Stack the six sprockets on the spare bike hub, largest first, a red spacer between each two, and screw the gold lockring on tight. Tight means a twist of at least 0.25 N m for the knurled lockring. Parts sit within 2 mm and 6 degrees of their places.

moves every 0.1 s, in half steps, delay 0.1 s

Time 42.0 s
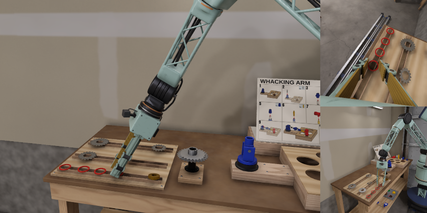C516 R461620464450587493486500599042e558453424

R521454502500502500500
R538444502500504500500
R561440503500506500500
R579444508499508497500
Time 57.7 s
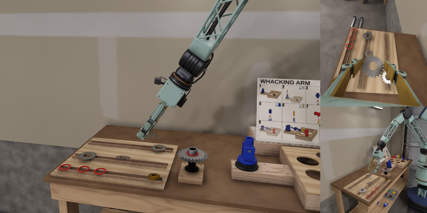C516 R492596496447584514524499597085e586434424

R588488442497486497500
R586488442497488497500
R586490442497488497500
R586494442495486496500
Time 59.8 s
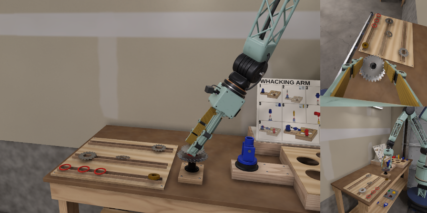C516 R531599470447585502504500600085e605424420

R500506500
R500514500
R500516500
R500512500500500500512
R502508501
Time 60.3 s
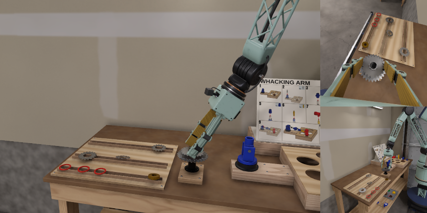C516 R531602470447585502504500600085e604426422

hold
R500500500
hold
hold
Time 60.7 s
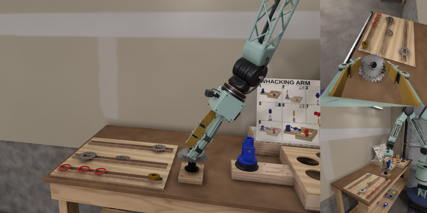C516 R531603471447585502504500600098e604426422

hold
R500482500
R496462499500500500463
R475446498500498500500
R444444499
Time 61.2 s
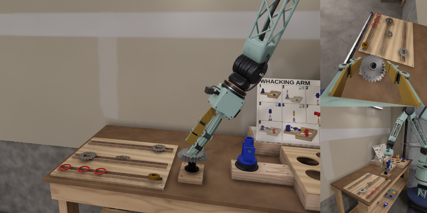C516 R531597470447585502504500600091e606422417

R415466496
R396490495501496498500
R387506498
R389506497499496502500
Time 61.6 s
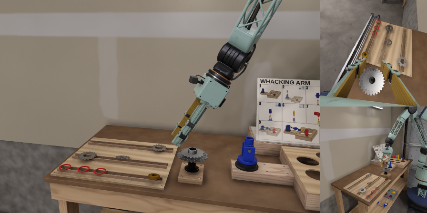C516 R511592470449586501501500600061e595424414

R389508497501496503500
R389510497501498503500
R387510496501498503500
R389512498501498503500
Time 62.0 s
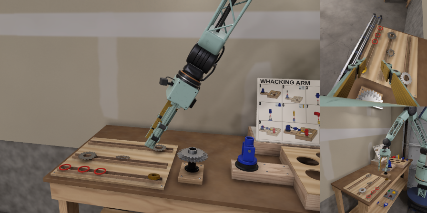C516 R487594469450587499499501600061e581431415

R387514496501498503500
R387516496501496503500
R389520497
R395528499502498505500
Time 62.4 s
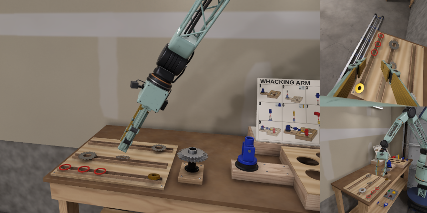C516 R463597468452588497496501600061e566441416

R408542498502498505500
R426554496
R456558497
R485552500
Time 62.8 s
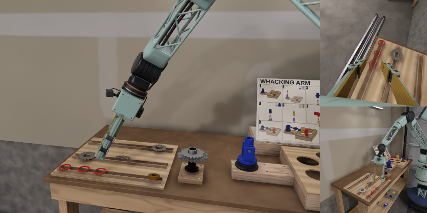C516 R445607467452588497495501600061e553452418

R499538502
R500526500
R502512501
hold
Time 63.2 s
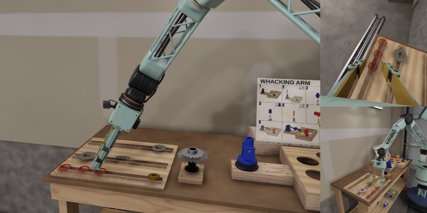C516 R445614467450587497495500600061e551456420

hold
hold
R498516499
R498528499
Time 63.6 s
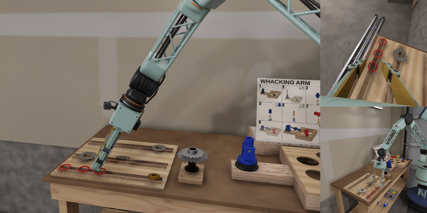C516 R445615467450586498495500600061e551456420

R497532501
R499522502
R500512500
hold
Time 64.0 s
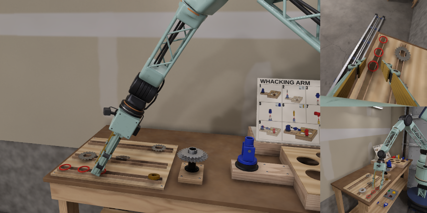C516 R444621468450587497495500600061e549459422

hold
R499500502500500500460
R500500500500500500460
R500500500500500500460
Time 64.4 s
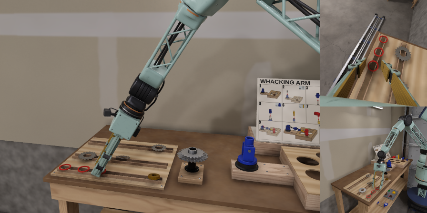C516 R444621467450586498495500600060e549459422

R500500500500500500460
R500500500500500500460
R500500500500500500490
R500500500500500500490
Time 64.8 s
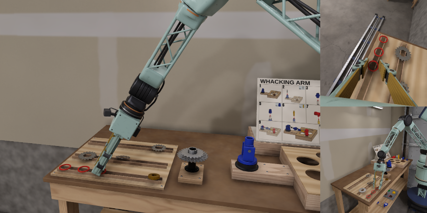C516 R444621467450586498495500600042e549459422

R500500500500500500490
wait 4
R500488500
R506474500
R525456502
R547446502500502500500
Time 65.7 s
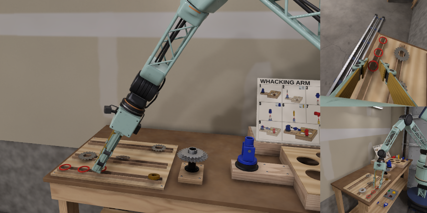C516 R446615468449586498495499600042e552455420

R573444501498504499500
R589450503499504497500
R598460503497504497500
R601466502497504497500
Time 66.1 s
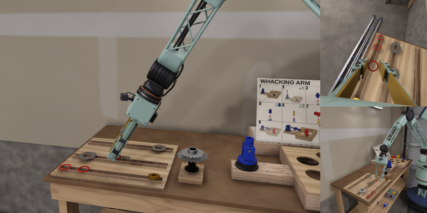C516 R464604468449586500499499600042e566442417

R603470502497504497500
R603472502498504495500
R603476502498504495500
R605478501497506497500
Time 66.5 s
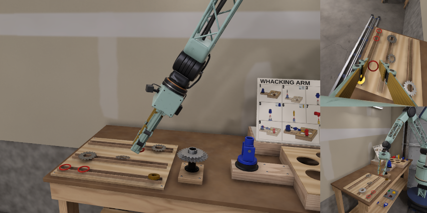C516 R486597469449586502503499600042e581432415

R607478502499506497500
R604480503500504496500
R604484503498504495500
R604488503497504497500
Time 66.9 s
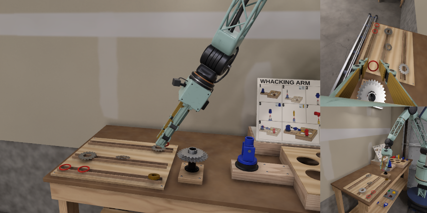C516 R509592470449586505507499600042e595424413

R599496501497506497500
R590506502
R568522502500504496500
R549532500
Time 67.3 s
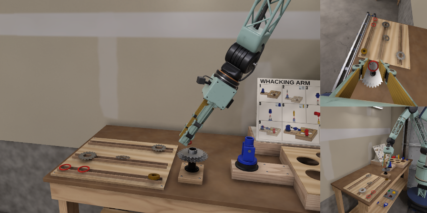C516 R528593470449586506511500599042e605420413

R523532501500502496500
R509526499
R502518501
R502510501
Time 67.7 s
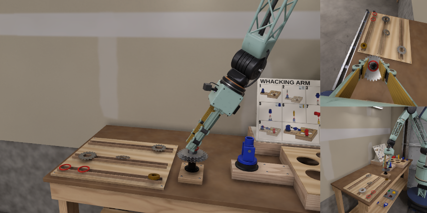C516 R531598470450587506512500599042e604422416

R500502500
R498502499
R498502499
R501502498
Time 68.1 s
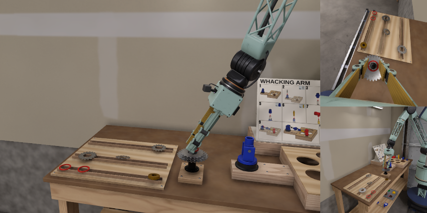C516 R531599470451587506512500599042e604422416

R501502498
R500502500
hold
hold
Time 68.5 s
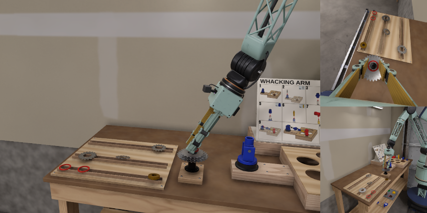C516 R531599470450587506512500599042e604423417

hold
R500508500
R500514500500500500513
R500512500
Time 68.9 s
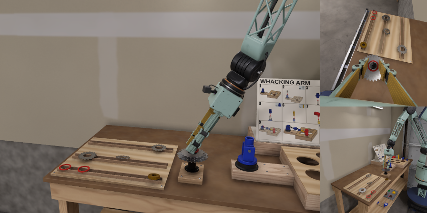C516 R531601470450587506512500599042e603423418

hold
hold
R500502500
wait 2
R500484500
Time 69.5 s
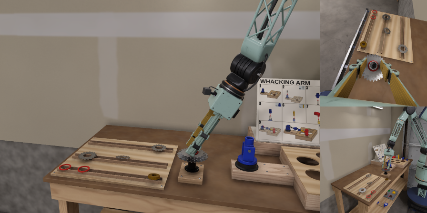C516 R531601470450587506512500599055e603424418

R496466500500500500535
R469452507500502500500
R437454518500504500500
R411472523500504500500
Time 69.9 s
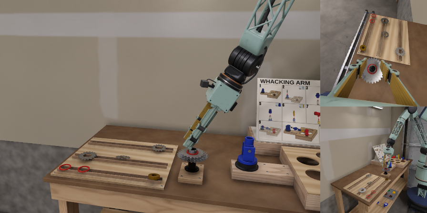C516 R525592472450587507513500599067e603421412

R401492527500506500500
R393506530499508502500
R391504530501508503500
R391504530503506503500
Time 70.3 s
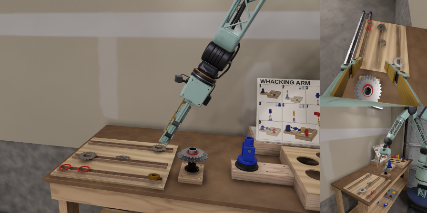C516 R502592478452587508518501598090e591427415

R392506528503506503500
R393506530502508505500
R391506530502508505500
R391506530502508505500
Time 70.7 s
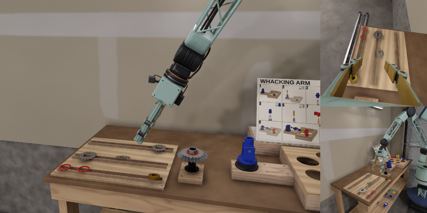C516 R479594484453588510523501597090e577435418

R391506530503508503500
R391508530505508504500
R390508527504508506500
R390512527502508505500
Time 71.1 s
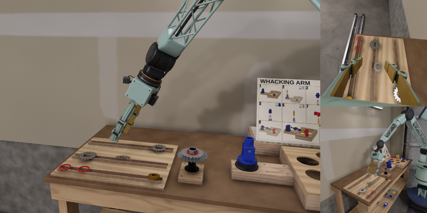C516 R456596491454588513528500596090e563446420

R392516528502506505500
R392522528502506505500
R397528526504508506500
R409540522504506506500
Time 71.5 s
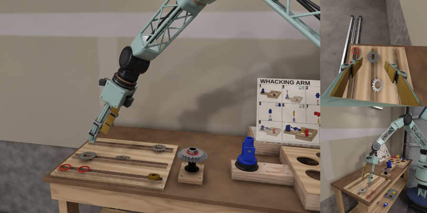C516 R434600497455588515533500594090e549460424

R428550519504504506500
R456554513
R482552501
R498540499
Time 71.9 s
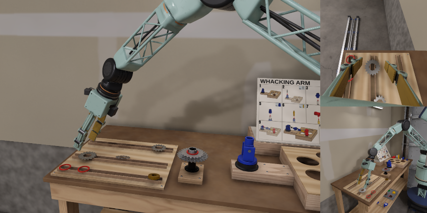C516 R423611500455588517535500594090e540472426

R503528499
hold
R500504500
R500500500
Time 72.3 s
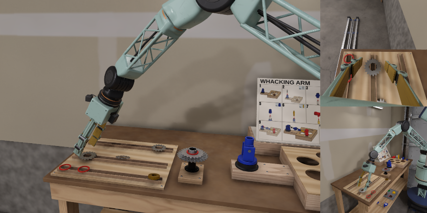C516 R423615500453587518535500594090e540473427

hold
R500504500
R500514500500502500500
R500526500
R500530500
